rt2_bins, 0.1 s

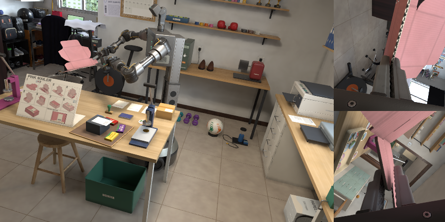R 626 -269 225, 56 80 -19, -52 52 68, 15. L 584 16 257, 66 -66 -35, 25 -25 94, 2. Base. Camera 585 2276 914, -26 -87 -42, -96 23 13

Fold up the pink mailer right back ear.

0 128 128 128 128 128 128 162 128 128 128 128 128 128 255 128 128 128
